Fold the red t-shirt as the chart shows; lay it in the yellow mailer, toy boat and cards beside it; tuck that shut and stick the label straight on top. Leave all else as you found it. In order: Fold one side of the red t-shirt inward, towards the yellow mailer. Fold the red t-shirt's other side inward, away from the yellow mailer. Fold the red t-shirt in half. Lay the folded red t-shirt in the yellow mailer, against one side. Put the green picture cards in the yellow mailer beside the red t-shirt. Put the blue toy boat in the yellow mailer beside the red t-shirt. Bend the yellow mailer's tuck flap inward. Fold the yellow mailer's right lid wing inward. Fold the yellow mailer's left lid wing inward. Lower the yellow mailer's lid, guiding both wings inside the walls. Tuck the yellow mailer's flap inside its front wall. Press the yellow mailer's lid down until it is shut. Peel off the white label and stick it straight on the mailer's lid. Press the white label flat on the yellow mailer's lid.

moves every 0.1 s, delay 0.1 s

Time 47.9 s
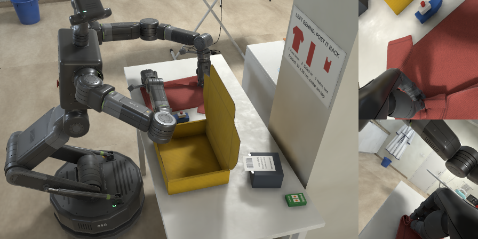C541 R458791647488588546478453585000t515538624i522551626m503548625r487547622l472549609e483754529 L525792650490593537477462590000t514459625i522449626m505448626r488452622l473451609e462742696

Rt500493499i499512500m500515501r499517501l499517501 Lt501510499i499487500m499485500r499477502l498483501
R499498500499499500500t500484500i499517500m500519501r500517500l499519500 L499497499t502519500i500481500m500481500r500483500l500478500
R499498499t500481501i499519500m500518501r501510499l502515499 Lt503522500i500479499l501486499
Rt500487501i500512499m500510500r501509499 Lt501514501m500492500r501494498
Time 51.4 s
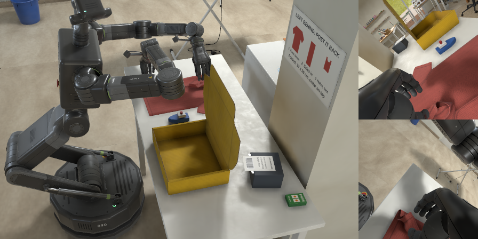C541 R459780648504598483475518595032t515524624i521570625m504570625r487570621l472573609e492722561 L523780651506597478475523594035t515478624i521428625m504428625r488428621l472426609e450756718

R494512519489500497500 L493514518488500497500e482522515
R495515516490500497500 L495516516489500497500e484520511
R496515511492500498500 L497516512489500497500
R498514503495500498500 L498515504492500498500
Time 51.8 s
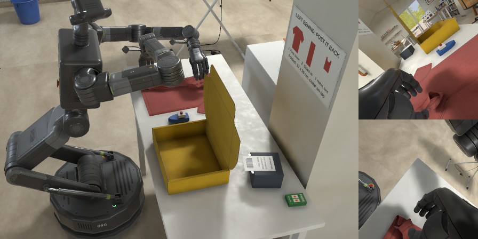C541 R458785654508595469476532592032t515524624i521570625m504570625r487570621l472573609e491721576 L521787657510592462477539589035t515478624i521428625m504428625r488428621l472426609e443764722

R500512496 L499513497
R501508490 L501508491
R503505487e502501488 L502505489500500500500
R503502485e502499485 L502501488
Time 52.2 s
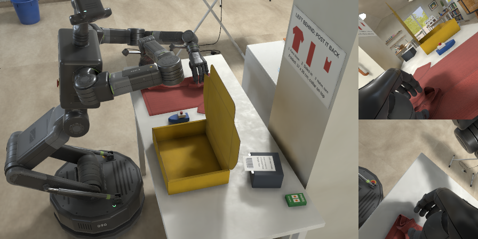C541 R458789652509594467476534591032t515524624i521570625m504570625r487570621l472573609e491722575 L522791654511591459477542588035t515478624i521428625m504428625r488428621l472426609e442768721

R503500486e502499485 L502500489
R502499486e502500484 L502499488
R503499485e501501485 L502499488
R503499485e501501485 L502498487
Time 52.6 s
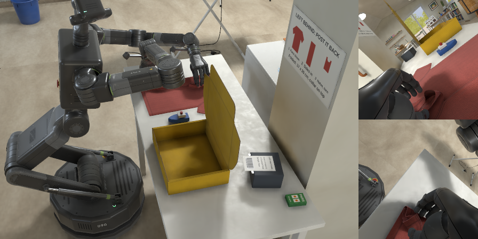C541 R460790646509594467476534591032t515524624i521570625m504570625r487570621l472573609e492722569 L523791650511591459477542588035t515478624i521428625m504428625r488428621l472426609e444768719

R503500485e501501485 L503498487
R503500485e501502484 L503498487
R503499485e500501485 L503498487
R503500485e500501484 L502499487
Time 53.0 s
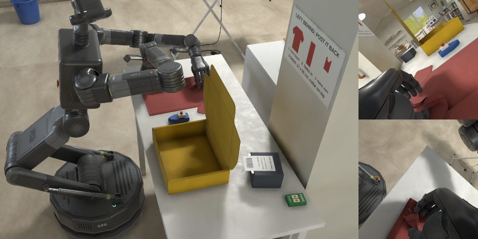C541 R461790640509594467476534591032t515524624i521570625m504570625r487570621l472573609e492722563 L524791645511591459477542588035t515478624i521428625m504428625r488428621l472426609e446768716

R503501486e500501485 L502500486
R503501486e500503484 L502500486
R503501486e499502486 L503500486
R503500486e499501484 L503498486
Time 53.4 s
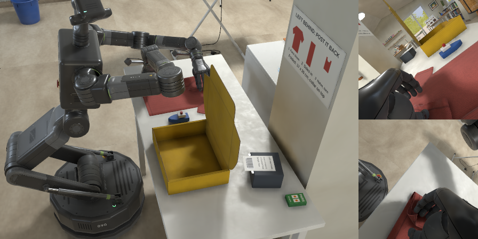C541 R463791635509594467476534591032t515524624i521570625m504570625r487570621l472573609e492723557 L526791640511591459477542588035t515478624i521428625m504428625r488428621l472426609e448768713

R503499485e498500484 L503498485
R503496484502500501500 L504495485503500501500
R504492483505500502500 L504491483506500501500
R503488481508500502500 L505486481510500502500
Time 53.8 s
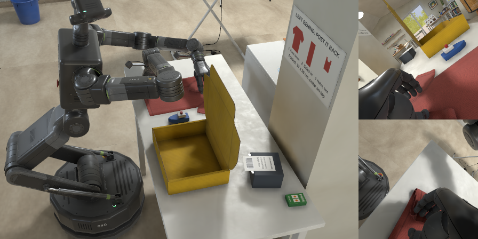C541 R464790630508595469476532592032t515524624i521570625m504570625r487570621l472573609e491723552 L527790635510592461477540589035t515478624i521428625m504428625r488428621l472426609e450767710

R503483481511500502500 L506482480513500503500
R502481480512500503500 L507478480515500504500
R502481482511500503500 L506479482514500504500
R501488488506500502500 L504486489509500502500
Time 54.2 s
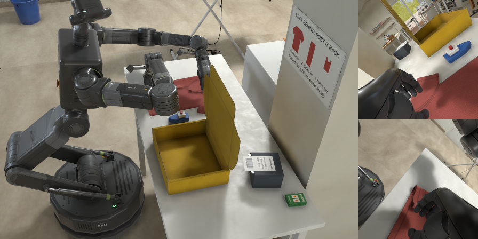C541 R465783622504599485475516596032t515524624i521570625m504570625r487570621l472573609e485726531 L530783627505598480475520595035t515478624i521428625m504428625r488428621l472426609e459753699

R500494496 L501494496
hold
R499499502500500500500
hold
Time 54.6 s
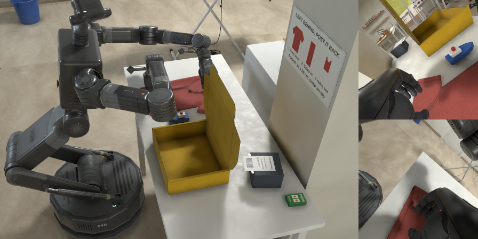C541 R466782621504599487475514596032t515524624i521570625m504570625r487570621l472573609e484726528 L530782626504598483475517595035t515478624i521428625m504428625r488428621l472426609e460751698

hold
hold
R501501492502499501500t500502500i500498500m500497500r500498500l500497500 L501502490502499501500t500498500i500502500m500503500r500503500l500503500
R503504484504498501500t500504500i500496500m500495500r500496500l500495500 L504505481504498501500t500495500i500504500m500505500r500505500l500505500
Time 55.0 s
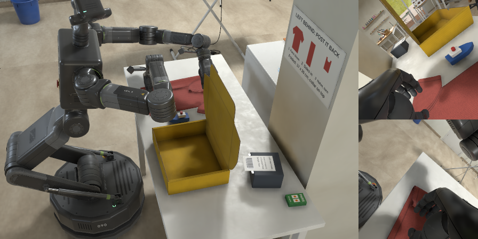C541 R466782620504599487475513596032t515524624i521570625m504570625r487570621l472573609e484726528 L530782626504599483475517595035t515478624i521428625m504428625r488428621l472426609e460751698

R504505477505498502500t500504500i500496500m500495500r500496500l500495500 L505506473505497501500i500504500e509491474
R504505477505498502500t500504500i500496500m500496500r500496500l500496500 L505506473505497501500t500496500i500504500m500503500e508490474
R503505478506498502500t500499500i500501500m500499500r500497500 L505506474505497501500t500492498i500504499m500502499e508488472
R503506479506498502500t501508498i500496499m500497499 L505507475505496501500t499500500i500501500m500501500e507487470
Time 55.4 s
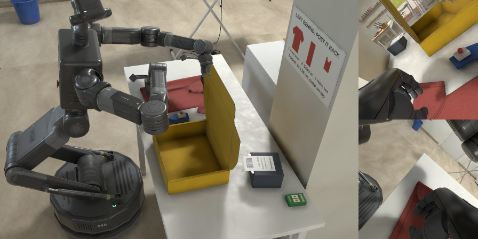C541 R468784611501600496471505596022t515528624i521565625m504565625r487565621l472567609e476732514 L533785614502600491471509595023t515472624i521434625m504433625r488433621l472431609e464747686

R503508482505498501500t500501500i500498500m500499500 L504507479505497501500t500494499i500503500m500502500e505486472
R502509486503498501500t500506499i500497499m500498499 L503508484504498501500t501488497i500506499m500504499e503489475
R501511490502499501500t501514496i500493498m500496499 L502509489503498501500t500499500i500501500m500501500e502495479
R501512492502499501500t500500501i500501500m500499500 L502509491502499500500t500506502i500497501m500498501e501500481
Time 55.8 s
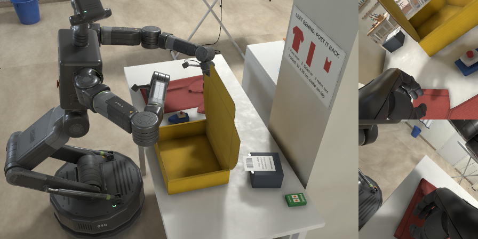C541 R469788605499600501469499595012t515535623i521562624m504562625r487564621l472566609e469736506 L535789607501600497467503595011t516463622i521438624m504437624r488433621l472431609e465743677

R500512492t501506499i500497500m500498500 L501510491502499500500i500495501m500497501e502502481
R500511492501499500500t499491503i500504502m500503501 L501510491502499501500
R499507495 L500506494t500502500
L499501498501500500500
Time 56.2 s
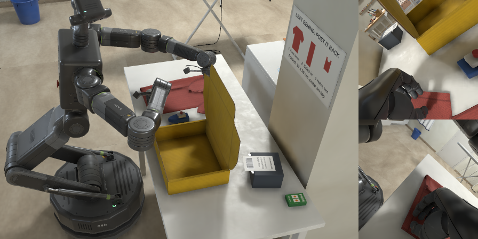C541 R469793602499600503468497595015t515533624i521563625m504563625r487564621l472566609e466738503 L536793604499600500466500594024t515472625i521434625m504434625r488433621l472431609e465744670

L499499501
R499499501500500500500
hold
hold
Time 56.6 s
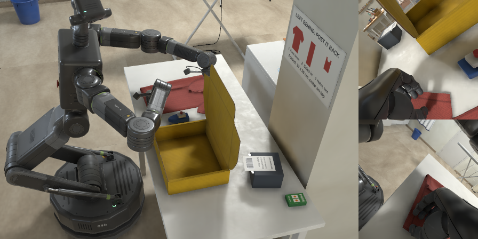C541 R469793602499600503468497595018t515530625i521563625m504564625r487564621l472566609e466738503 L536793604500600500466500594024t515473624i521434625m504434625r488433621l472431609e465743670

R499499501
R499500501 L498500501
R499501501 L498501501
R499502501 L499502501
R499502501 L499502501
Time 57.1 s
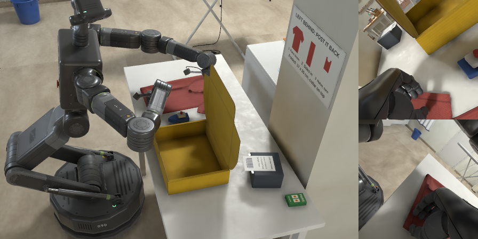C541 R469794602499600503468497595018t515530625i521563625m504564625r487564621l472566609e466739503 L536794604500600500466500594024t515473624i521434625m504434625r488433621l472431609e465744670

L498502500
R499501501 L498502501
R498502501 L498502501
L499502501
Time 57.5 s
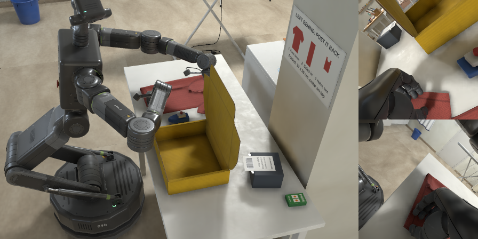C541 R469795602499600503468497595018t515530625i521563625m504564625r487564621l472566609e466739504 L536795604500600500466500594024t515473624i521434625m504434625r488433621l472431609e465744670

R499502500
hold
hold
R499502501
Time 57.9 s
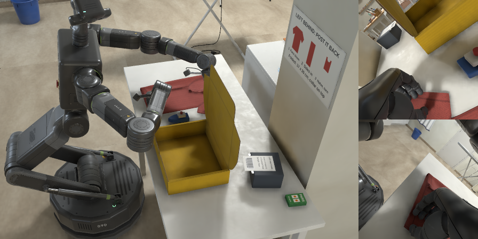C541 R469795602499600503468497595018t515530624i521564625m504564625r487564621l472566609e466739503 L536795604500600500466500594024t515473624i521434625m504434625r488433621l472431609e465745669

Rt501499500
hold
Rt500503500i500497500m500497500r500498500l500497500 Lt500497500i500502500m500502500r500502500l500503500
R498502502t500505500i500495500m500495500r500496500l500495500 L498502502t500495500i500504500m500505500r500505500l500505500
R498501503i500495500r500496500l500495500 L498502504l500505500
R498501504t500505500i500494500m500495500r500496500l501494500 L497501505t500495500i500504500m500505500r500505500l500505500
R498501504t500504500i500494500m500495500r500496500l501494500 L497501505t500495500i500504500m500505500r500505500l500505500
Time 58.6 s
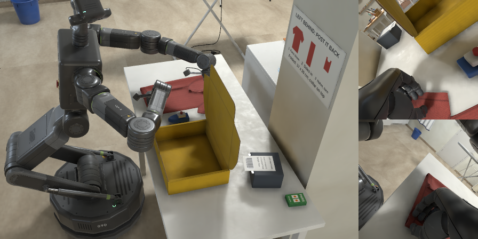C541 R469795603499600503468497595010t515534624i521559626m504559625r487561621l472561609e467739504 L536795604500600500466500594016t515469624i521437625m504438625r488437621l472436609e465745671

R497501504t500504500i500494500m500495500r500496500l500494500 L497502505t500496500i500504500m500505500r500505500l500505500
R497501503t500505500i500494500m500495500r500495500l500495500 L498502505t500496500i500504500m500505500r500505500l500505500
R498501502t500505500i500494499m500495500r500495500l500495500 L498501505t500496500i500504500m500505500r500505500l500505500
Rt501506500i500494499m500495500r500495500l500494500 L498502505t500496500i500504500m500505500r500505500l500505500
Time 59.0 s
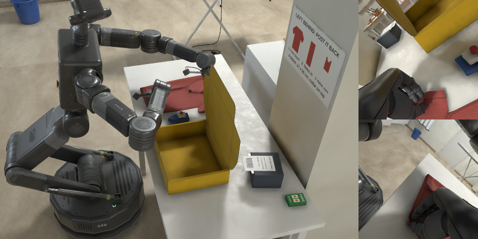C541 R469795604499600503468497595001t514537625i521552626m504554625r487555621l472554609e468739505 L535795606500600500466500594005t515463624i521442625m504444625r488443622l472442609e465745673

Rt501503499m500494499r500495500 Lt500496500i500504500m500505500r500505500l500505500
Rt501506498i500498499m500498499r500494500 Lt500496500i500504500m500505500r500505500l501505500
Rt502521492i499491496m501495497 Lt500496500i500504500m500505500r500505500l501505500
Rt504535485i498484493m501492496 Lt500495500i500505500m500504500r500505500
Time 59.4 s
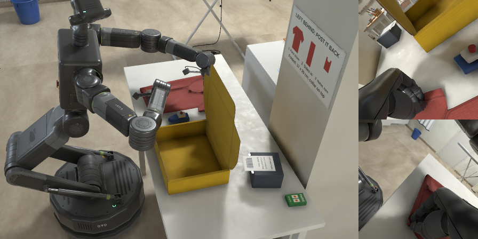C541 R469794604499600503468497595000t514536625i521549625m504551626r487549622l472549609e468739505 L535795606500600500466500594000t515460625i521446625m504450625r488449622l472448609e465745673

Rt506544477i497479490m501489494 Lt500494500i500506500r500503500
L498502502i500502499m500501499
Ri497479489m501488494 Lt502482493i499510496m501505497
L499502502t504466485i498519492m501509495
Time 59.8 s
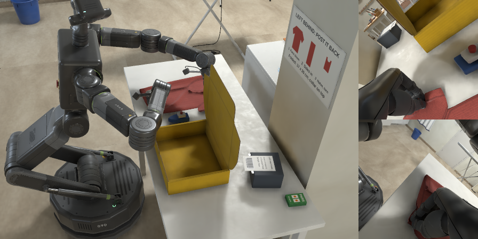C541 R469795604499600503468497595000t513541624i521548625m503551625r487547621l472549609e468739505 L535794606500600500466500594000t515459626i521447626m504452626r488453622l473451609e465745673

Rt508538478 Lt506457476i497526488m501512494
Lt506461478
hold
Li496522489
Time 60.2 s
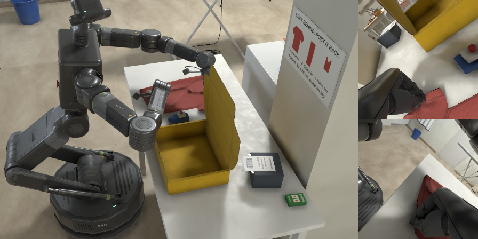C541 R469795604499600503468497595000t512544624i521545624m501551625r487547621l472549609e468739505 L535795606500600500466500594000t515449623i523450626m505453625r488453622l473451609e465745673

R499499501 L498498502
R499496501499500500500 L498493503
R498494502498500499500 L498488505i496523488
R498492502498500499500 L497484505
R498492502497500499500t508535480 L496484506
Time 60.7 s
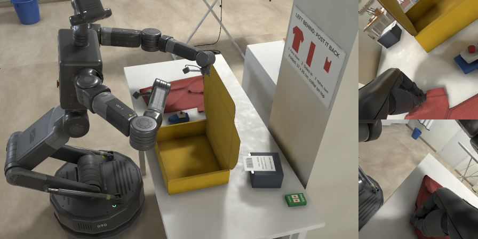C541 R469793604499600502468498595000t512547623i521545624m501552626r487547621l472549609e469738506 L535792608500600500466500594000t514449623i522450626m505453625r488453622l473451609e465743676

R498492502497500499500m504486493 L496485507498500499500t506467480
R498494503497500498500 L496487510497500499500
R498495503497500498500 L495488511497500499500
R498495503497500499500m503485492 L495488511498500499500
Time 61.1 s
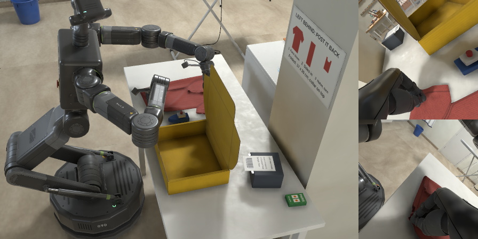C541 R468791605501600498468503595000t513548623i521546624m502553627r487547621l472549609e470736508 L534787610501600498466502594000t514449623i522450626m505453625r488453622l473451609e465742682

R499495503497500499500 L495488510498500499500t500506501i499501499m499498500r500498500l500499500
R499495503497500499500 L495489511497500499500t501508502i499500500m499496500r500496500l500496500
R499496503497500499500 L495489511t500508501i499500500m499496501
R498496502497500499500i497482490 L495491509498500500500t500503499i499504499m499497501
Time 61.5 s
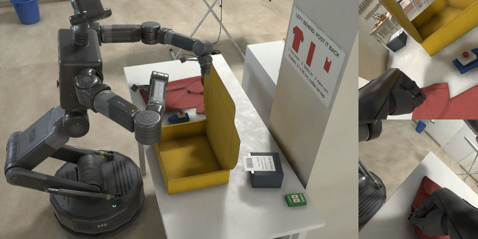C541 R468789605502600494468507595000t512548623i521545624m501553627r487547621l472549609e473735510 L532783614502600495466506594000t514451623i522447627m504453624r488451622l473449609e464741688

Li500504499
L498498502t499504500i500502499
Lt499503500i500502499
Lt499503500i500501500m499496502
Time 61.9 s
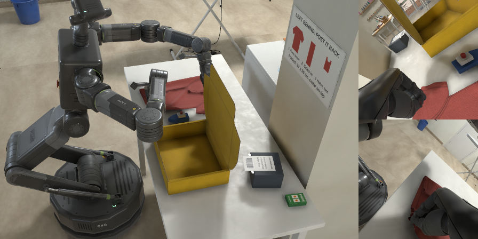C541 R468789605503600492468509594000t512548623i521545624m501553627r487547621l472549609e473734511 L531781616502600493466507594000t514453622i523449626m503453624r488449622l473447609e464741690

hold
Lt499502500
R499499501 L499500500i501500500m499496502
L499502497501500500500t498509501i501495501m498491503r500495500l499495501
L500504494502500500500t498520502i501484503m497481504r500486501l499489501
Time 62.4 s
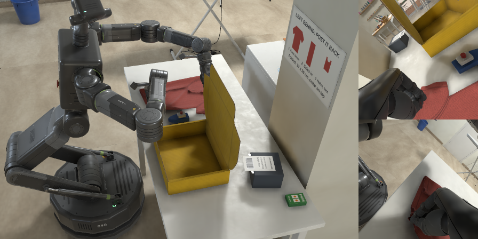C541 R468789606503600492468509594000t512548623i521545624m501553627r487547621l472549609e473734511 L531781615502600494466506594000t514454621i524449626m503451625r488448622l473446609e464741689

L500506493502500501500t498527501i501479502m498476502r500482500l498482500
L500506492502500501500t500520501i500479501r500488500l500488500
L500506492502500501500t501511500i499491498m500490500l501493499
L500506492502500500500t502503501i498494498m500495500r500495500l501494499
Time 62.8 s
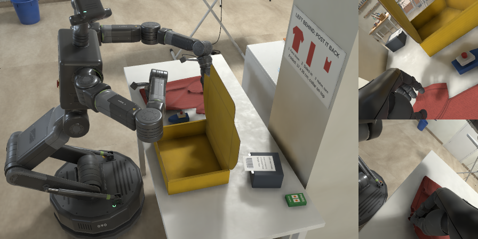C541 R468789606503600492468509594000t512548623i521545624m501553627r487547621l472549609e473734511 L532784612501600497466503594036t512480623i524428628m501428627r487432622l472430610e465742684

L500507493503500500500i499498499m501498500
L499508494t501499501i499499499m502500499e502498489
L499508494
L500508496500500500500
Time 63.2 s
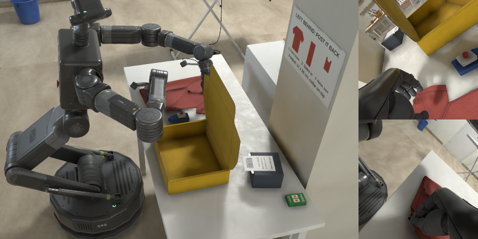C541 R468789606503600492468509594000t512548623i521545624m501553627r487547621l472549609e473734511 L532788609500600500466500594038t514480624i522427626m503427626r487428622l472425609e465741681

L499508496t501499500i499500500
L499508496
L499509496m501501499
L499508497
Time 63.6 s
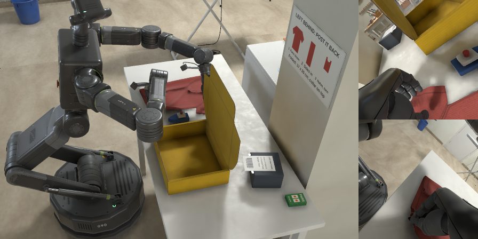C541 R468789606503600492468509594000t512548623i521545624m501553627r487547621l472549609e473734511 L532791608500600500467500594037t514479624i521427626m503427626r487428622l472425609e465743679

L499505499i500501499
hold
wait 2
L498499500
L498501500
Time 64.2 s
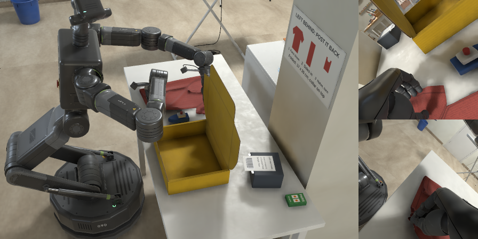C541 R468789606503600492468509594000t512548623i521545624m501553627r487547621l472549609e473734511 L533793607500600500467500594036t515479624i521428625m504428625r487428622l472425609e465744678

L499502500
L499503501
L499502501
L498502501i500499500r500501500l500502500
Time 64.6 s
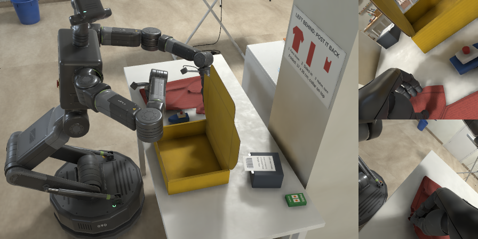C541 R468789606503600492468509594000t512548623i521545624m501553627r487547621l472549609e473734511 L533795607500600500467500594036t515479624i521428625m504428625r487428622l472425609e465745678

L499502501t501494500i500502500m500501500r500505500l500506500
L499503501t501489499i500504500m500503500
Lt501487497i500506499m500504499
Lt501492498r500503500l501503500
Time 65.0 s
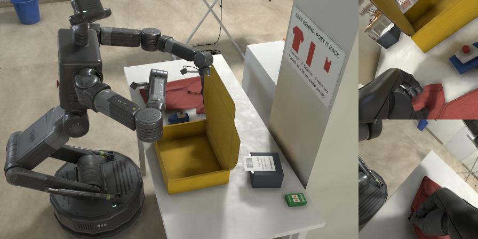C541 R468789606503600492468509594000t512548623i521545624m501553627r487547621l472549609e473734511 L533795607500600499466501594024t515471623i521431625m504431625r487432622l472431609e465746678

Lt500498500i500503500m500503500r500504500l501503500
Lt500503502i500500501m500501501
R499499501 Lt500504502l500502500
Lm500501501r500502500l500502500
Lr500502500l500503500
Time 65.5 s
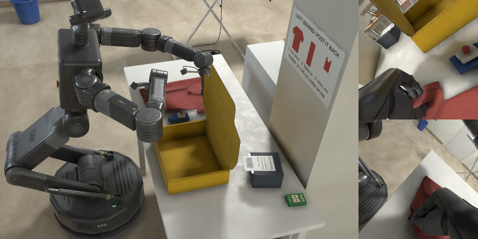C541 R468789606503600492468509594000t512548623i521545624m501553627r487547621l472549609e473734511 L533795607500600499466501594021t516470624i521434625m504434625r487437622l473435609e465746678

Lt500501500i500501500m500502500r500502500
L498502503t500495499i500504500m500503500r500502499
L498502504t501489497i500507499m500504499
L497502505t501487496i499508498m500504499l500501500
L497502504t501489497i499507498m500504499r500502500l500502500
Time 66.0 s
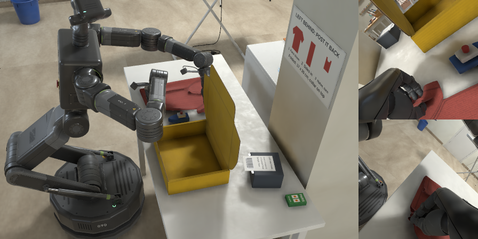C541 R468789606503600492468509594000t512548623i521545624m501553627r487547621l472549609e473734511 L532795608500600499467501594007t516461621i521440624m504438624r487439621l473437609e465746678

L497502504l500503500
L498502505t500496499m500502500r500502500
L498502505t500496499i500503500m500502500r500502500l500502500
L498502505i500504499r500502500
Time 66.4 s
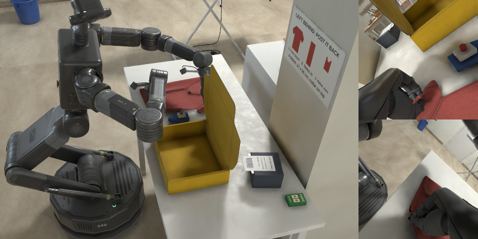C541 R468789606503600492468509594000t512548623i521545624m501553627r487547621l472549609e473734511 L532795609501600499467501594001t516458621i520442623m504441623r487441621l473440609e465746680

L497502505t500495498m500502500l500501500
L497503505i500505499m500502500r500502500l500502500
L497503505
L498502505t500495498
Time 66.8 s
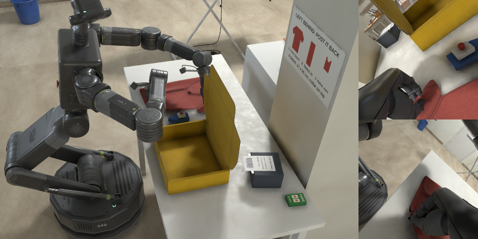C541 R468789606503600492468509594000t512548623i521545624m501553627r487547621l472549609e473734511 L531795610501600499467501594000t516458621i520442624m504443624r487444621l473442609e465746681

L498503504t501494498i500505499m500502500r500501500l500501500
hold
Lt501493498i500506499r500501500l500501500
Lm500502500r500501500
Lr500501500l500501500
L498503502t500492497i500507498m500503499r500502500l500501500
Lt500491497l500502500
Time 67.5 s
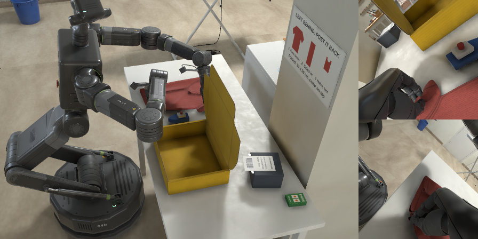C541 R468789606503600492468509594000t512548623i521545624m501553627r487547621l472549609e473734511 L531795610501600499466501594000t516458622i521443624m504445624r487446621l472444609e465746682

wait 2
L498496504r500501500
R499498501499500500500 L497489506500500500500
R498498502498500499500 L497483507499500500500
R498498503497500499500 L496481507498500499500t501491497
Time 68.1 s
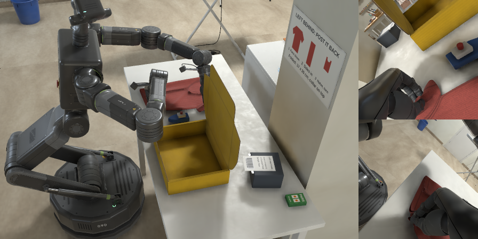C541 R468789606503600491468510594000t512548623i521545624m501553627r487547621l472549609e474734512 L531793611500600499466501594000t516458622i521443625m504445624r487447621l472445609e464745684

R498498502497500499500 L495483509497500499500i499508497m501503499
R498499502496500499500 L495485512496500499500
R498499502 L495486515496500499500l500501500
R498499503497500499500 L494488515497500499500t500490496
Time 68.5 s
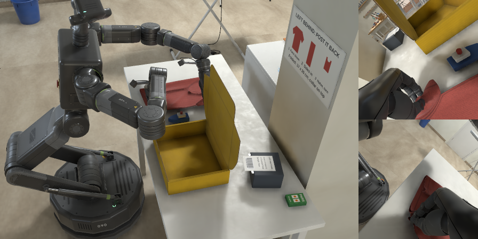C541 R468788606504599486468514594000t512548623i521545624m501553627r487547621l472549609e476733514 L530786615502600495466505594000t516457622i521442625m504445624r487448621l472445609e463744691

R499499503497500499500 L493489516497500499500
R498499502497500499500 L493489515497500499500
R498500502497500499500 L493490517497500499500
R498500503497500498500 L493492517496500499500e493500520
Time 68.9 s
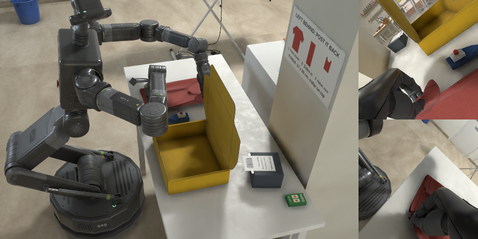C541 R468788607505598483469518593000t512548623i521545624m501553627r487547621l472549609e478732517 L528782621503600491467510594000t516457622i520442625m504445624r487448621l472446609e461744699

R498500503497500498500 L493495518496500499500
R498499503497500499500 L493497518495500498500
R498500503497500499500 L492501518495500498500
R498501503497500499500 L492503518495500498500
